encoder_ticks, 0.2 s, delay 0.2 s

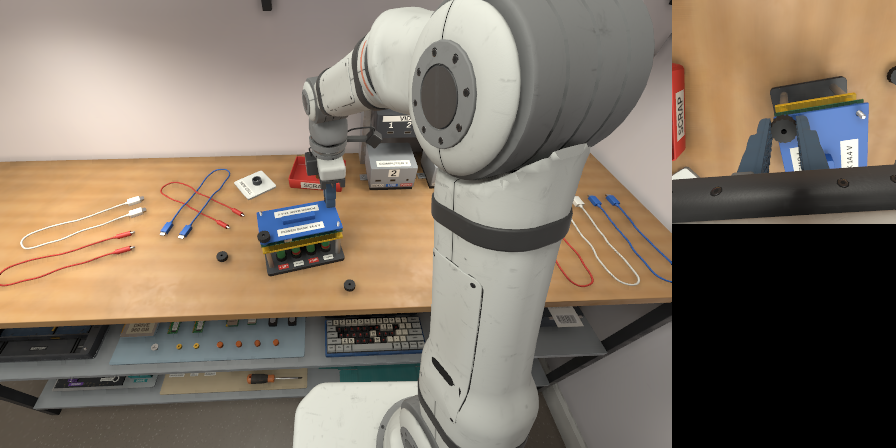R joints -20 14 108 0 58 100, 501 157 117, 0 0 -100, -99 -16 0, 22. Torso joints 372. Base. Camera 2 149 582, 67 -1 -74, -1 -100 0
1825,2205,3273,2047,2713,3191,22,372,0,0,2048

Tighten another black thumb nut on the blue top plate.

1825,2205,3273,2047,2713,3186,33,372,0,0,2048
